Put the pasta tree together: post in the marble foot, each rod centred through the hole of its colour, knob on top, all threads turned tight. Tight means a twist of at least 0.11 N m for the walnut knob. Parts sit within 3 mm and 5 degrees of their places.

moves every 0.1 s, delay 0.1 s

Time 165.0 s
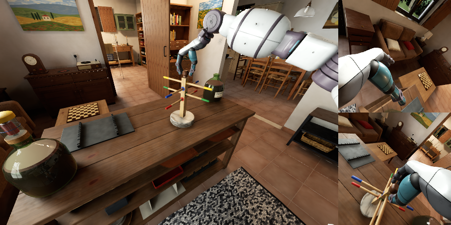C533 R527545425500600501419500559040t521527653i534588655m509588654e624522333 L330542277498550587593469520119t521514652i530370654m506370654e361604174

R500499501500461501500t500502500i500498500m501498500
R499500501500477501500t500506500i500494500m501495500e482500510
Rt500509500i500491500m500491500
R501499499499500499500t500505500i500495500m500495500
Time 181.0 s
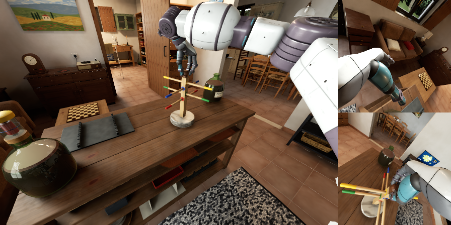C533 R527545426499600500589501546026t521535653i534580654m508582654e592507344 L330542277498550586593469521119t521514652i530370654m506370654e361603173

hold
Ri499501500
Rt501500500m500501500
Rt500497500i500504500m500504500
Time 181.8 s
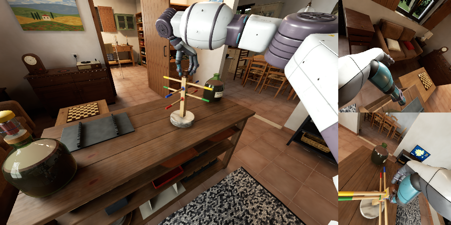C533 R527546426500600500592500538041t521527653i533588654m509589655e589506344 L330542277498550587593469520119t521514652i530370654m506370654e361603173

R499498498500459501500t500501500
R501497497500450501500e550506483
R502499497500448501500
R501500498500448501500e548516482
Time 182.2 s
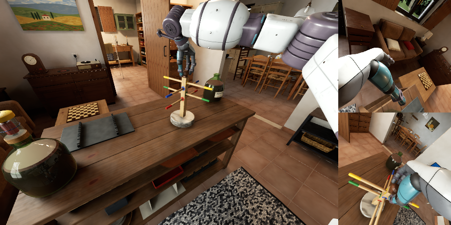C533 R526545426501600500563500578041t521527653i533589654m509588655e603507340 L330542277498550587593469520119t521514652i530370654m506370654e361603174

R500501499500449501500
R500499499500451502500e537519484
R502499499500452502500
R502499499500454502500e520514491
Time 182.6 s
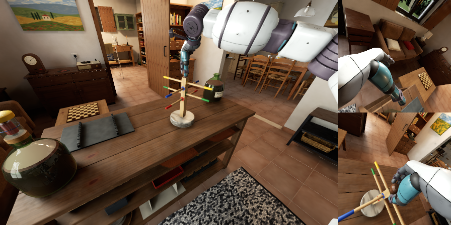C533 R526545425502600499494501600041t521527653i533589654m509588655e619514333 L330542277498550587593469520119t521514652i530370654m506370654e361603173

R502500500500457502500
R501499501500458502500
R502500501500458502500
R501501501500459501500e489507509
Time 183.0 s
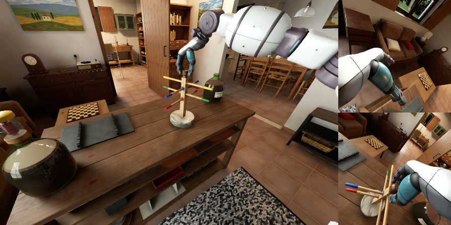C533 R527545425502600500435501576041t521527653i533589654m509588655e624520332 L330542277498550587593469520119t521514652i530370654m506370654e361603174

R501501501499458501500
R501500501499457500500t500501500m501499500
R500500501499468501500t500504500i500496500m501496500
R500501501499485501500t500508500i500493500m500492500
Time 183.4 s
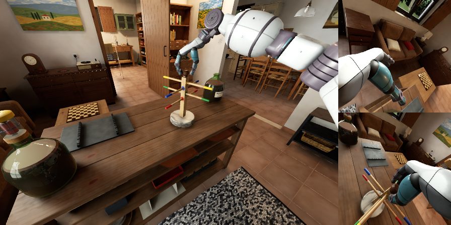C533 R528545425501600501403501524040t521527653i533589654m509588655e617522337 L330541277498550587593469520119t521514652i530370654m506370654e360603174

R501500500t500506500i500490500m500495500
Rt500504500i500496500m500494500
Rt500499500i500495500m500500499
R499500500500501499500t501510498i500497499m500494498
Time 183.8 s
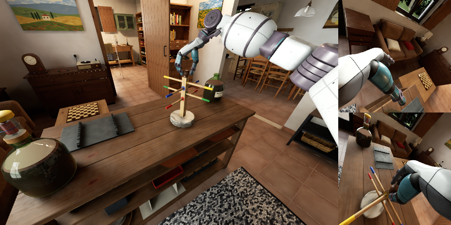C533 R528545425500600500401500511030t521532654i534581655m509583655e614523339 L330541277498550587593469520119t521514652i530370654m506370654e361603174

R499500500500514499500t502524493i499491497m499489495e511494493
R499499500500531500500t504537487i498486495m499483493
R501499498500541500500t504536487i498485495m499482493
R500499498500543501500i498484495m499481493
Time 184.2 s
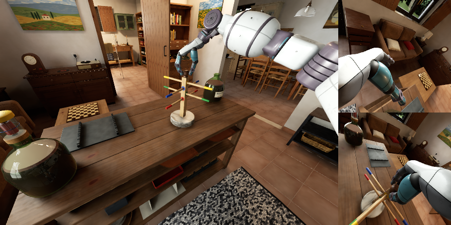C533 R527545425501600500405501532026t521534653i534580654m509582654e619522336 L330542277498550586593469520119t521514652i530370654m506370654e361603173

R498499499501543501500e515489488
R498499500501543500500
R498499499500543499500t503533488i497485495m499482493e499493499
R498500500500544499500t503532489i497486496m499483494e489503508
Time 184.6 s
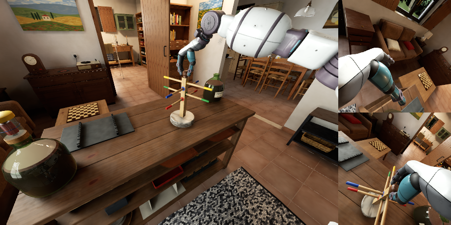C533 R527546425500600499442501581026t522534653i534579654m509582655e625519331 L330542277498550587593469520119t521514652i530370654m506370654e361604173

R498500501500546499500t503531490i497487496m499484494
R499500502500549499500t503529490
R499500501500551499500i498488496m499485494
R499501501500552498500t503528491e458483518
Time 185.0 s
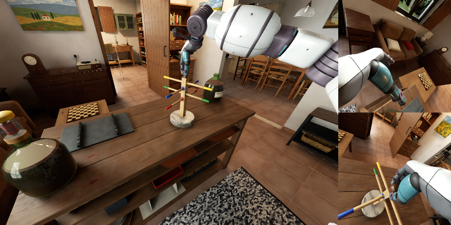C533 R527545425499600499505501600026t521534653i533579654m509582655e618518335 L330542277498550587593469520119t521514652i530370654m506370654e361603173

R499501502500552498500m499485495e452481518
R499501502500552498500
R500501502499552498500e446480514
R500501502499541498500t501515496i499494498m499492497e455477508
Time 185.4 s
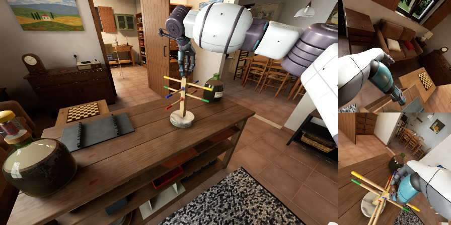C533 R526545426498600500572501569026t521534653i533579654m509582655e600512342 L330542277498550586593469521119t521514652i530370654m506370654e361603174

R501501501500521498500t500499500i500499500m500499500
R501501500500506499500i500501500m501500500
Rm501501500
Rt500501500i500501500
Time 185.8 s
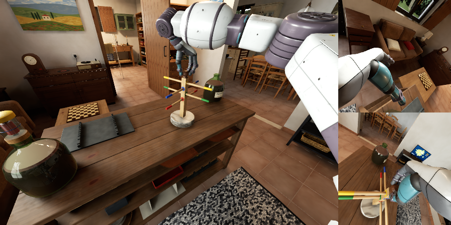C533 R527545426500600500592500538029t521532653i534580654m509583655e589506344 L330542277498550587593469520119t521514652i530370654m506370654e361604174

Rt500500499i500501500m500501500
Rt500496500i500505500m499505500
Rt500494500i500508500m499507499
Rt500495500i500506500m499505499
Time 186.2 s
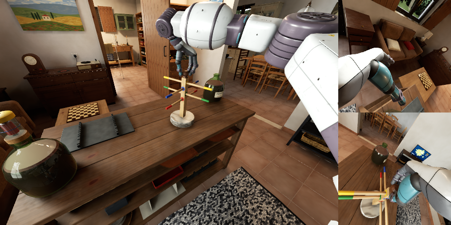C533 R526546426500600500592500538033t521531653i534583654m510585655e589506344 L330542277498550587593469520119t521514652i530370654m506370654e361604173

R501499499500489500500t500499500m500501500
R500499499500469500500m500498500e531500490
R501498498500454501500
R501498497500449501500e551508482
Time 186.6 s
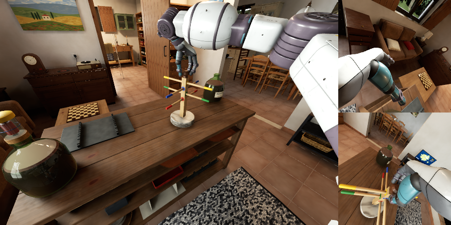C533 R527546426500600500583500556041t521527653i534588654m509589654e595506342 L330542277498550587593469520119t521514652i530370654m506370654e361604173

R501499497500448501500
R500499498501448502500e548517481
R501500499501450502500
R502500499500451502500
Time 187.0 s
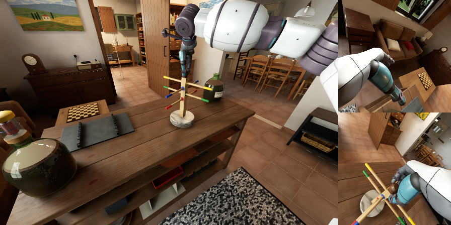C533 R526545425501600499522500597040t521527653i534588654m509588654e614511335 L330542277498550587593469520119t521514652i530370654m506370654e361603174

R502500499500453502500e525517489
R502499500500455502500
R501499500500457502500
R501500501500458502500e501512502
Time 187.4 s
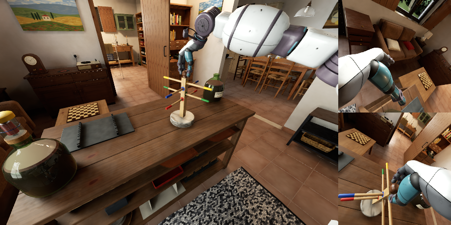C533 R527545425501600500455501589040t521527653i534588654m509588654e624518331 L330542277498550587593469520119t521514652i530370654m506370654e361604174

R501500501500459502500
R501500501500459501500
R501500501499457501500e477504515
R501500501499460501500t500502500i500499500m500498500
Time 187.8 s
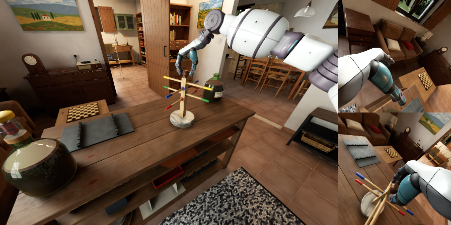C533 R527545425501600501412500548040t521527653i534588654m509588654e622522334 L330542277498550587593469520119t521514652i530370654m506370654e361603174

R500500501499475500500t500505500i500495500m500495500
Rt500509500i500492500m500492500
R500500500t500504500i500491500m500496500
R500499500500500500500t500499500i500496500m501500500
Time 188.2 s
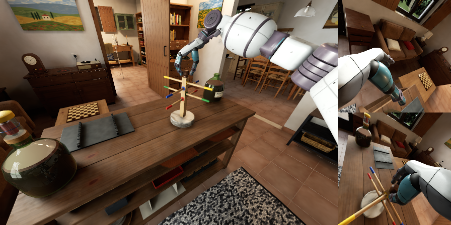C533 R528545425500600500401500511032t521532653i534584654m509584654e615523338 L330542277498550586593469520119t521514652i530370654m506370654e361603173

Rt500501500i500501500m500499500
R499500500500505500500t501517496i499495498m500493497
R499500500500520500500t503527492i498490497m499488496
R500499499500535500500t503526492i498489497m499487495
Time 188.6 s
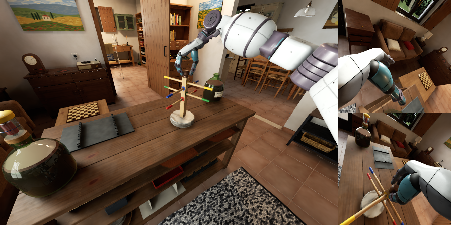C533 R527545425500600500401500514029t521533653i534581654m509583655e615523338 L330542277498550587593469520119t521514652i530370654m506370654e361603173

R501499498500542500500t503527491i498487496m499485495e526491482
R499499498501543500500t504530490i498485496m499484494
R498499499501543500500t504533488i498484495m499483493
R498499500501543500500
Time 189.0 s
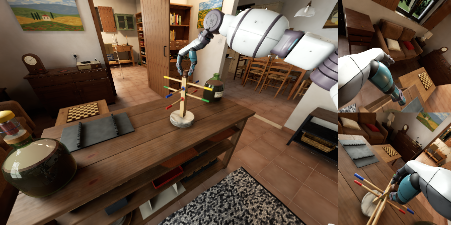C533 R527545425501600499423501564026t521535653i533580654m509582654e624520332 L330541277498550587593469520119t521514652i530370654m506370654e361603174

R498500500500543500500e495502504
R498500500500545499500e485504511
R499500501500548499500
R499500502500550499500
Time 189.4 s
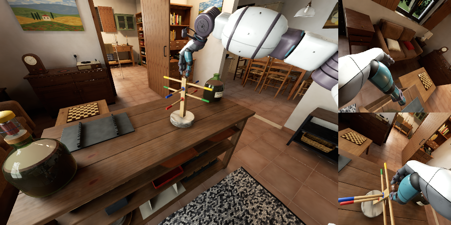C533 R527546425499600499477501597025t521535653i534580654m508582654e622520333 L330542277498550587593469520119t521514652i530370654m506370654e361603174

R498500501500551498500e461481517
R498501502500552498500e455477517
R500501502500552498500t504531489m500484494
R500501502499552498500e448486517
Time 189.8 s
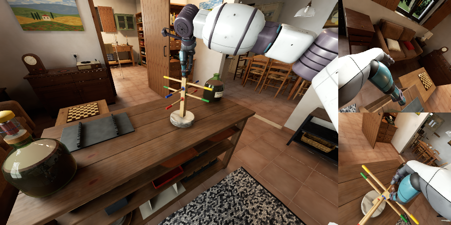C533 R526545426498600500549501587025t521535653i534580654m508582654e608514339 L330542277498550586593469521119t521514652i530370654m506370654e361603174

R500501502499549498500t503526491i498488496m500487495e447477512
R500501501499533498500t501510498i499496499m500495499e463478505
R501501500500514498500t500499500i500501500m499500500
Rm500501500
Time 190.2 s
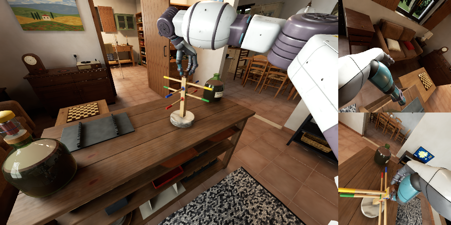C533 R527545426499600500591501541026t521535653i534580654m508582654e590506344 L330542277498550586593469521119t521514652i530370654m506370654e361603173

Ri500501500
Rt501500500i500501500m500501500
Rt500498500i500503500m500502500
Rt500494500i500506500m500506500
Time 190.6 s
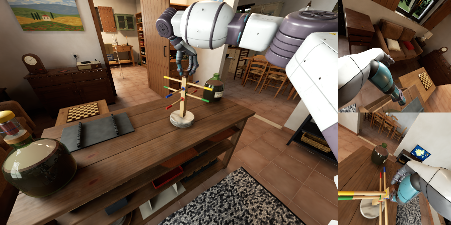C533 R527545426500600500592500538030t521533653i534582654m508584654e589506344 L330542277498550587593469520119t521514652i530370654m506370654e361603174

R500500500499494500500t500493500i500506500m500506500
R499500500499475500500t500496500i500504500m501503500
R499500499500458500500t500499500i500501500m501499500e542502486
R500499497501450501500t500501500
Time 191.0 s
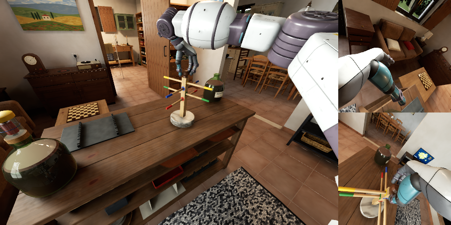C533 R526546426500600499586500552042t521527653i534588654m508590654e593506343 L330542277498550587593469520119t521514652i530370654m506370654e361603173

R500498497501448501500m500499500e551512482
R500499498500448502500
R500500498500449502500e544518482
R501501498500451502500
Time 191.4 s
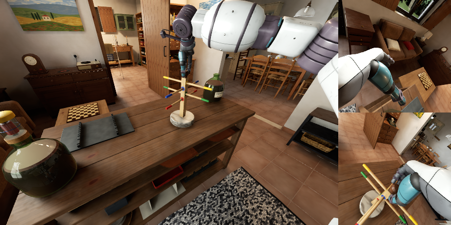C533 R526545426501600500528500596040t521527653i534588654m509588654e612510336 L330542277498550587593469520119t521514652i530370654m506370654e361604174

R501499499501453502500
R502499499500455502500e520516491
R502499500500456502500
R501498501500457502500
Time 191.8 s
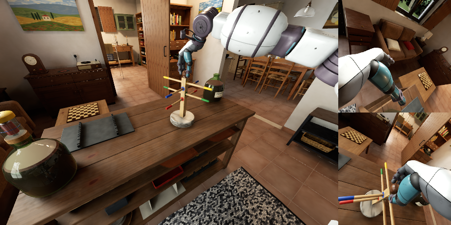C533 R526546425502600500460501592040t521527653i534588654m509588654e624517331 L330542277498550587593469520119t521514652i530370654m506370654e361604174

R501500501500458502500e496509505
R501500501500459501500
R501500501500458501500
R501500501499457501500t500501500m500499500
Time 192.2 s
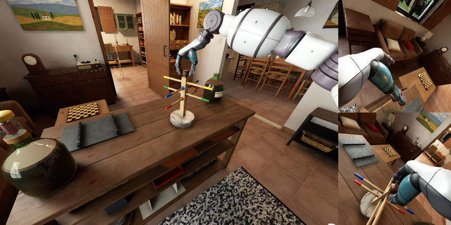C533 R527545425501600501414500551040t521527653i534588654m509588654e623521333 L330541277498550587593469520119t521514652i530370654m506370654e361603174

R500501501499470500500t500504500i500497500m500496500
R499500501499487500500t500508500i500493500m500492500
Rt500510500i500490500m500495500
Rt500504500i500496500m500495500
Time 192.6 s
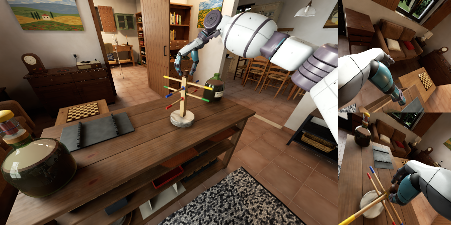C533 R527546425500600501401500511033t521531653i534585654m509585654e615523338 L330541277498550586593469520119t521514652i530370654m506370654e361603173

Rm500498499
R499500500499502500500t501516496i499494498m500491497e500496500
R499500500500515500500t503529490i498487496m499486494e513495492
R499499499500531500500t504536487i498484495m499483493
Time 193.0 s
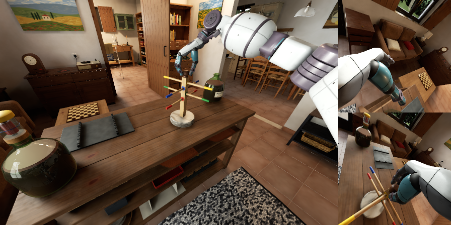C533 R527546425500600500401500512028t521533653i534581654m509583655e614523338 L330542277498550587593469520119t521514652i530370654m506370654e361603173

R500499498500540500500t504534487m499482493
R499499498500542500500i497483495m499481493e521493485
R498499499501542500500
R498499499501542500500
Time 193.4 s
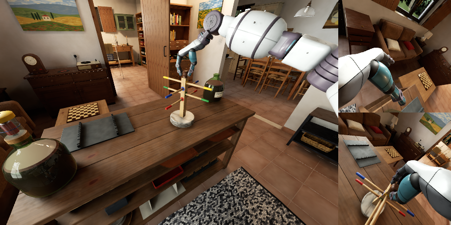C533 R527546425500600499420501560025t522536653i534580654m509582654e623521333 L330542277498550587593469520119t521514652i530370654m506370654e361604174

R498499500500542499500t503532488i498484495m500482493e498496500
R499499500500544499500t503531489i498485495m500483493
R498500501500546499500t503530490m500484494
R498500501500547499500t503529490i497486496
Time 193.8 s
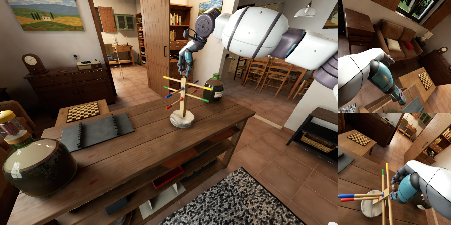C533 R526546425500600499470501595025t522535653i534580654m509582654e623519332 L330542277498550587593469520119t521514652i530370654m506370654e361604173

R499500501500544499500t503528490i497487496m499485494
R499500501500538498500t504528491
R500500501500530498500t505527491i498488496
R500500500500523498500
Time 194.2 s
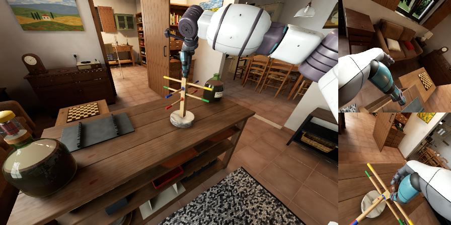C533 R526546426499600500531500595026t518535653i534579654m509583655e613515337 L330542277498550586593469520119t521514652i530370654m506370654e361603173

R500500500500520499500t511527491i498490497e481490506
R500500500500518499500
R501500500499512499500t513528491m500482493
Rt512529490i498491497m499480492
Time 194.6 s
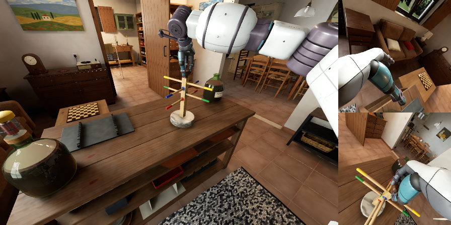C533 R526546426500600501557500582024t515536652i534577653m508584655e605511340 L330542277498550586593469520119t521514652i530370654m506370654e361603173

R501500500t513530490
R501500500500501500500
hold
Rt514530490
hold
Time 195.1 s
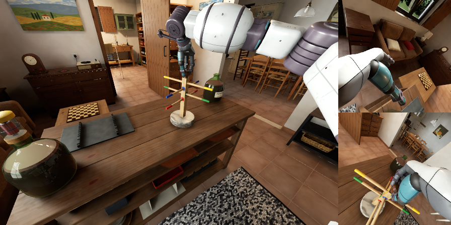C533 R526546426500600500560500580024t516536652i534577653m508584655e604511341 L330542277498550587593469520119t521514652i530370654m506370654e361603173

hold
Rt508515497i499495499m500490497
Rt499500500i500499500m500499500
Rt499500500i500501500m500501500
Rt500500499
Rt501500500i500502500m500501500
R500500500t501500500
Rt501496500i500506500m500505500
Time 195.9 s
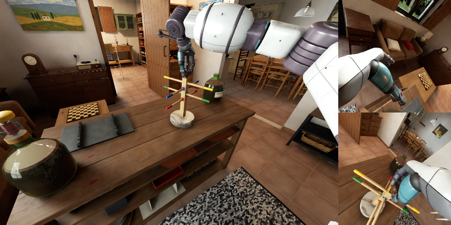C533 R526546426500600500560500580029t515533652i534579654m508587655e604511341 L330542277498550587593469520119t521514652i530370654m506370654e361604173

Rt504493500i499509500m500506499
Rt505494500m500504499
Rt504497501i500504501m501500500
Rt503500501m501497500
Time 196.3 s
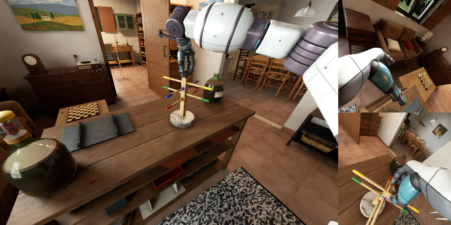C533 R526546426500600500561500580042t519527653i533587654m508592654e604511341 L330542277498550587593469520119t521514652i530370654m506370654e361604173

hold
Rt501501500
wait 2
R500496500t500497500i500503500m500502500
R500491500
